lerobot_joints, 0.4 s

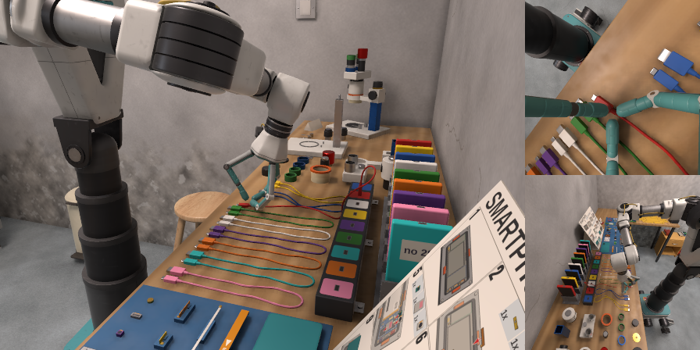R joints 83 16 -105 110 96 -77 86, 361 54 -6, -34 -3 -94, 94 10 -34, 12, tips 0 -12 168, 10 6 168, -11 6 168. Torso joints 377. Base. Camera 611 -766 409, -23 90 -36, 97 25 -1
{"j1.pos": 83.1, "j2.pos": 16.4, "j3.pos": -105.4, "j4.pos": 110.1, "j5.pos": 96.2, "j6.pos": -77.1, "j7.pos": 85.8, "grip.pos": 7, "thumb_x.pos": 0.0, "thumb_y.pos": -12.2, "thumb_z.pos": 167.7, "index_x.pos": 10.4, "index_y.pos": 6.2, "index_z.pos": 167.7, "middle_x.pos": -10.7, "middle_y.pos": 6.2, "middle_z.pos": 167.7, "t1.pos": 376.7, "forward.pos": 0.0, "left.pos": 0.0, "turn_left.pos": 0.0}

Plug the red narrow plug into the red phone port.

{"j1.pos": 82.2, "j2.pos": 16.2, "j3.pos": -106.0, "j4.pos": 110.0, "j5.pos": 95.2, "j6.pos": -76.6, "j7.pos": 85.8, "grip.pos": 7, "thumb_x.pos": 0.0, "thumb_y.pos": -12.2, "thumb_z.pos": 167.7, "index_x.pos": 10.6, "index_y.pos": 6.4, "index_z.pos": 167.8, "middle_x.pos": -11.0, "middle_y.pos": 6.2, "middle_z.pos": 167.8, "t1.pos": 376.8, "forward.pos": 0.0, "left.pos": 0.0, "turn_left.pos": 0.0}
